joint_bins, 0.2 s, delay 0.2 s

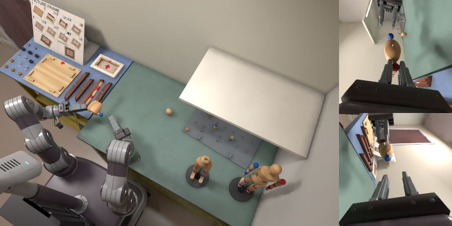R joints -18 6 36 134 -41 -96 84, 366 64 154, 50 85 17, -22 -7 97, 38. L joints 56 18 15 131 -106 -92 93, 357 249 131, 65 -76 -5, 13 18 -97, 20. Torso joints 525. Base. Camera 56 -439 1284, 39 21 -90, 49 -87 0

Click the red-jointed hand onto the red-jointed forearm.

128 131 120 133 128 128 128 102 117 124 142 138 155 118 110 0 126 128 128 128
